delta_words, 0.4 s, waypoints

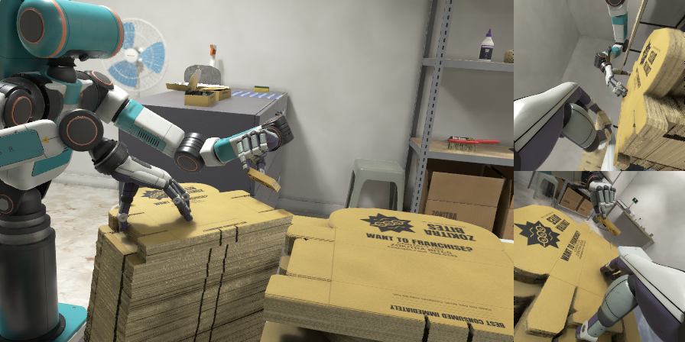R -172 323 811, 14 99 4, 91 -15 38, 93, tips 15 -13 121, 21 104 119, 4 106 122, -12 106 119, -28 101 98. L 7 264 992, 8 59 -80, 64 59 50, 7, tips 17 -27 122, 16 -65 123, 7 -33 70, -8 -29 64, -17 -31 56. Camera 1064, 2 26 97, 100 -7 0

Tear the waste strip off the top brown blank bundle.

R left 5 down 18 near 2 tipnear 1 tipleft 5 close 5t503512502i500500500m500467501r500500500 L left 29 down 10 near 20 tipaway 10 tipright 13 close 7t501481494i502518495m500500500r499500498l501501501
